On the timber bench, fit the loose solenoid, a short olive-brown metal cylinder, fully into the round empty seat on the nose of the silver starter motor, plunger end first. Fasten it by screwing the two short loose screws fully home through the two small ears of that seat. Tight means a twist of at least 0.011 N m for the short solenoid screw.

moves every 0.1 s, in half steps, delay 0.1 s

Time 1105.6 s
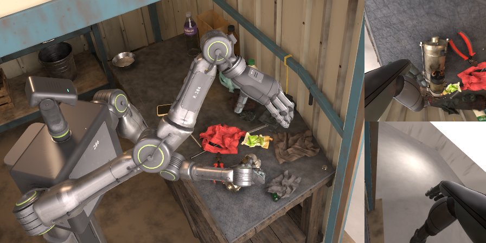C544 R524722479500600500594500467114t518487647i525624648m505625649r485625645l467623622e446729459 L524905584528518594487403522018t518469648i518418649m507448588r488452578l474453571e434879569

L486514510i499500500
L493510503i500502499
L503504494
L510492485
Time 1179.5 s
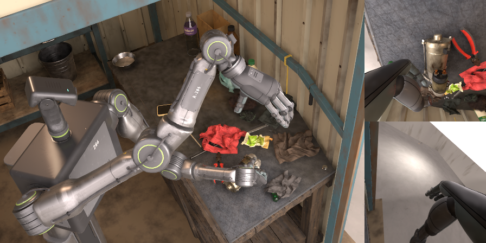C544 R523722479500600500594500467114t518487647i525624648m505625649r485625645l467623622e446729459 L526905584528518594487403522018t518469648i518419649m507448588r488452578l474453571e436878569

L493458503
L486462510
L479476517
L479492519
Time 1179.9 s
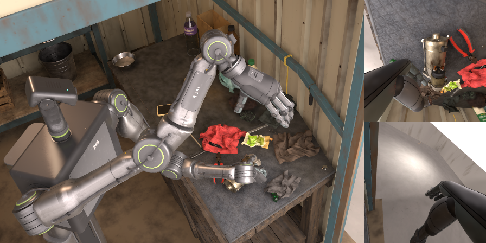C544 R524722479500600500594500467114t518487647i525624648m505625649r485625645l467623622e446729459 L526899584528518594487403522018t518469648i518419649m507448588r488452578l474453571e436878571

L486508512
L496516501
L503518490
L508516487
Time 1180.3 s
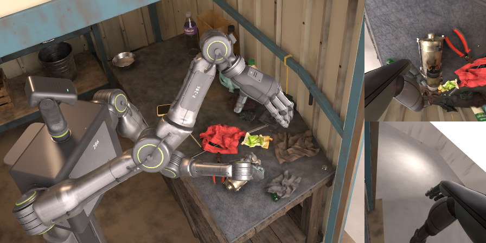C544 R523722479500600500594500467114t518487647i525624648m505625649r485625645l467623622e446729459 L524900586528518594487403522017t518469648i518421649m507448588r488452578l474453571e435878572

L506516489
L505516495i499494501
L498520502i499493501
L491520509i499492502
